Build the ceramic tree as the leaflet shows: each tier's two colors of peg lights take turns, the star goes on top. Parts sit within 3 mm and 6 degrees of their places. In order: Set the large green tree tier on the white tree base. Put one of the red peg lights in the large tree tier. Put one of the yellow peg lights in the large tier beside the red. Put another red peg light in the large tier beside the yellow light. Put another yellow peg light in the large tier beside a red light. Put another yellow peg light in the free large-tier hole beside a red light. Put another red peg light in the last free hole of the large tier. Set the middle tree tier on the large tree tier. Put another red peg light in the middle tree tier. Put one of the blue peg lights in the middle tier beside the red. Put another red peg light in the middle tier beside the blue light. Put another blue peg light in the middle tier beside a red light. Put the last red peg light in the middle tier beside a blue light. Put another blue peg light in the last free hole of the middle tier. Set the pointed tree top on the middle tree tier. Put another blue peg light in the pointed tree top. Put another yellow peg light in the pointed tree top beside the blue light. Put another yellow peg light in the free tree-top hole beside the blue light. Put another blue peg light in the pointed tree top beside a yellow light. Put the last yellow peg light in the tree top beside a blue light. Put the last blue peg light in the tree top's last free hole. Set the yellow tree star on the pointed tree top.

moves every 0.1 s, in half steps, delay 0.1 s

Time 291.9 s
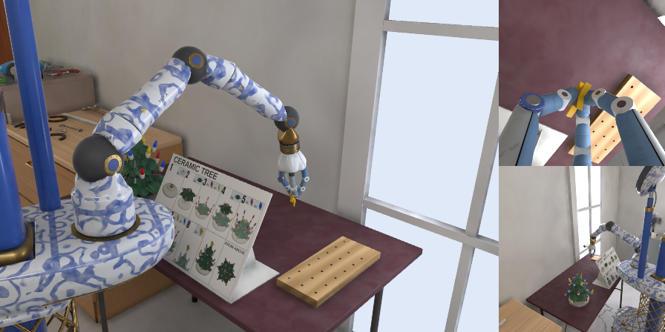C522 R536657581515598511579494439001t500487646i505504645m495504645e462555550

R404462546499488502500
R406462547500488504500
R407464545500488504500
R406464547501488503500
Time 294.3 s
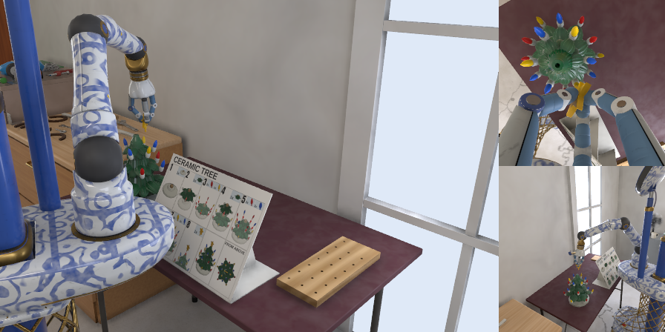C522 R409616640503598517599500483001t500487646i505504645m495504645e400536550

R458504521
R478508512
R492508505
R500502500502500501500
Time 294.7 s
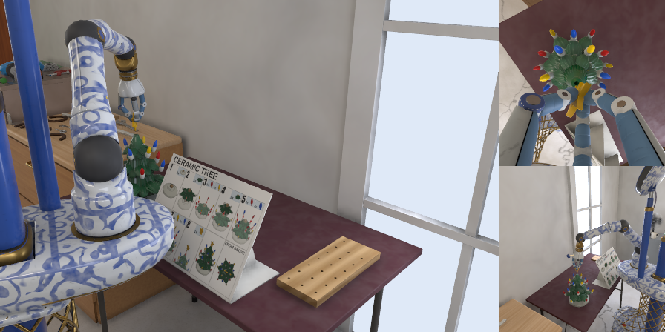C522 R401617644503598518599500485001t500487646i505504645m495504645e396540553

hold
hold
R502508501498500499500
R501516503
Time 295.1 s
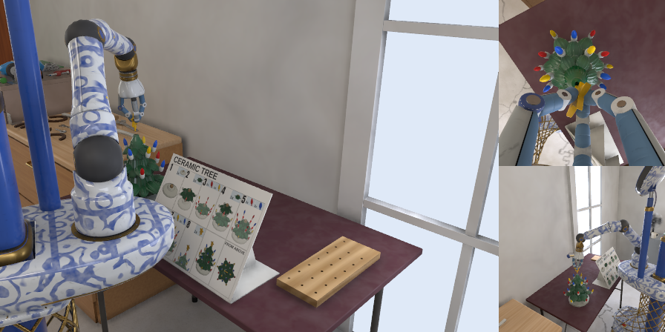C522 R401617644502598518599501485001t500487646i505504645m495504645e396540553

R502518501498502499500
R501518498e490508505
R500518500
R498516499
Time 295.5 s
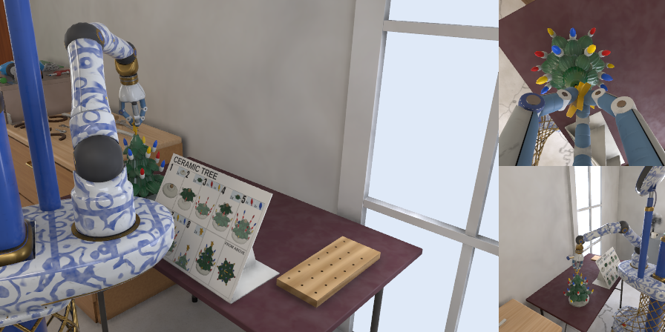C522 R401622644503598517599500484001t500487646i505504645m495504645e395542554

R500508500
hold
R500500500
hold
Rt500523486i475484478m526484477
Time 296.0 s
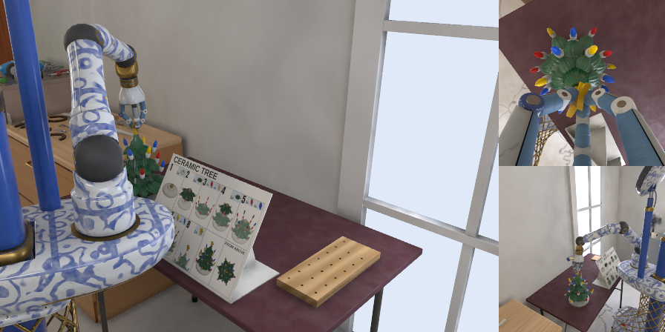C522 R401623644503598517599500484001t500487646i505504645m495504645e395542555

Rt500508496i490494494m510494494
R501500498t500499500i501500500m499500500
Rt500499500m499500500
Rt500499500i502501500m498501500
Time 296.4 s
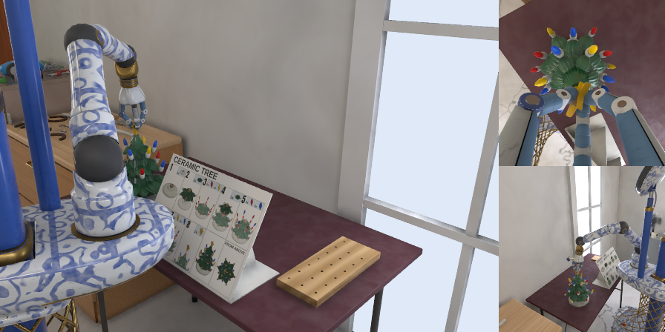C522 R402623644503598517599500484004t500485646i506505645m494505646e395542554

R500496500t500499499i502501499m498501499
R498492499t500495500i506503500m494503500
R499484497t500487499i513506500m487506500
R500474496t500483500i518509501m482509501
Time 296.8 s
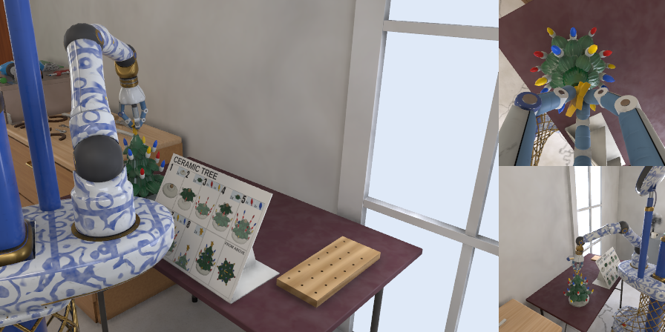C522 R401622644503598517599500484010t500482646i508507645m492506646e395542554

R500460493t500481500i520510501m481510501
R499450487t500482500i519510501m481510500
R510454466496500500500t500488500i514508500m486508500
R523464441493500500500t500495500i509505500m491505500
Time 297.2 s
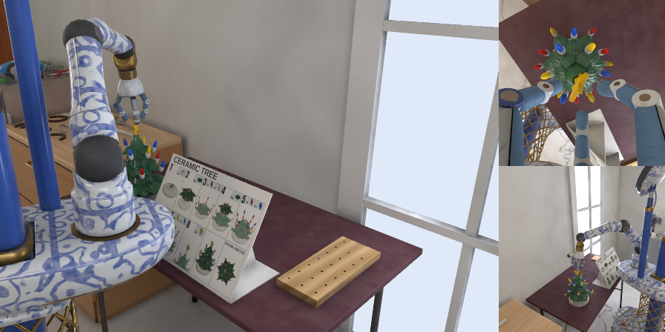C522 R401614642503598517599500484053t500461646i528517646m472517647e395539551

R533470422491500504500
R536476409488500504500t500501500
R539478406485500502500
R537480408485500502500
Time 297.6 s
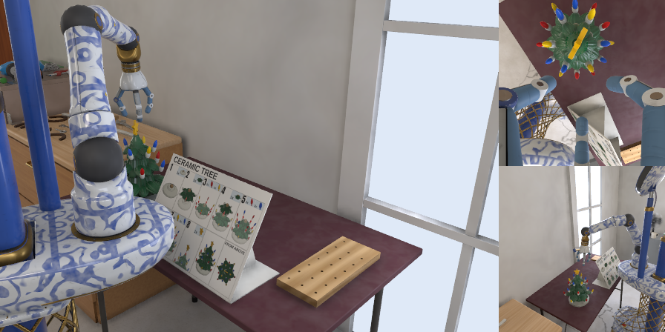C522 R408608626501599511599501484070t500456646i537521646m463521647e400529540

R534482420486500503500
R529484433489500502500
R520486451
R512488470496500500500
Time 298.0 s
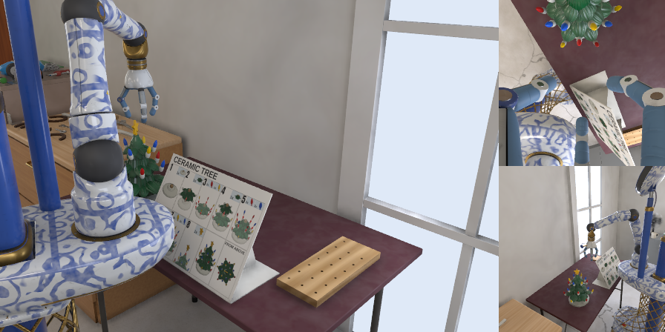C522 R416604607499600502599501484070t500456646i537522646m463521647e406522527

R507492485
hold
hold
hold
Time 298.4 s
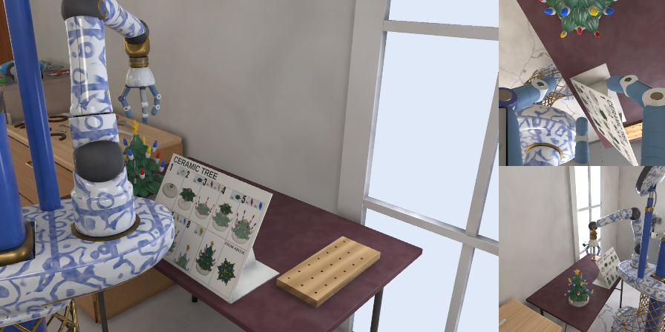C522 R417602605500600501599501484070t500456646i537522646m463521647e407521525

hold
hold
hold
hold
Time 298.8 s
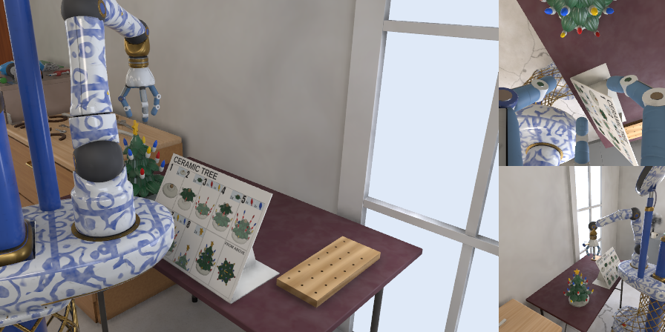C522 R417602605500600501599500484070t500456646i537522646m463521647e407521526

hold
hold
hold
hold
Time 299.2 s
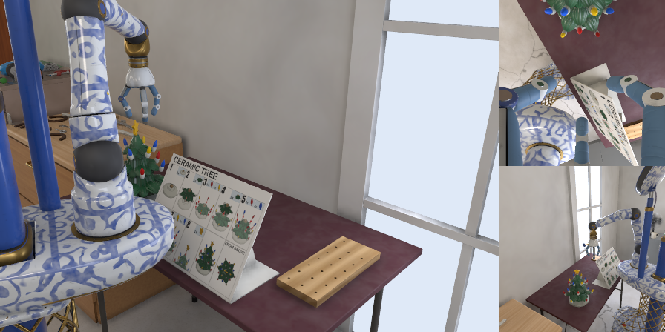C522 R417602605500600501599500484070t500456646i537522646m463521647e407521526

done
